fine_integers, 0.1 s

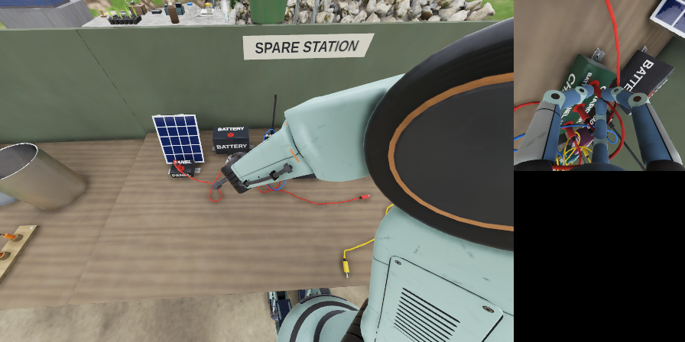R 447 251 65, 64 9 -76, 76 4 65, 12, tips 0 -19 147, 8 7 144, -9 9 144. Base. Head -3 54. Camera 56 206 581, 58 -3 -81, -5 -100 0
44737,25094,6456,17657,19055,7366,1198,0,-1852,14657,816,737,14415,-906,855,14424,0,0,0,-502,9492

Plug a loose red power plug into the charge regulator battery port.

45129,25173,6846,17713,19157,7253,12,0,-1777,14633,-282,69,13801,128,280,13944,2,-2,0,-517,9469
